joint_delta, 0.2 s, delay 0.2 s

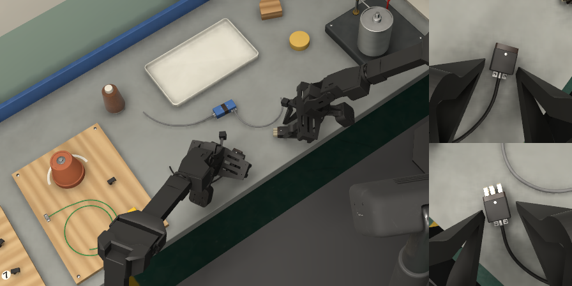R joints 46 4 126 7 22 167, 334 -168 22, 29 38 -88, 80 -60 1, 37. L joints 58 28 90 7 31 170, 349 -10 18, 22 -46 -86, -89 -46 2, 36. Camera -403 363 1540, 46 -21 -86, -55 -83 -10

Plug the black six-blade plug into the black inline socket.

R505513506482479518500 L500508500502489498500
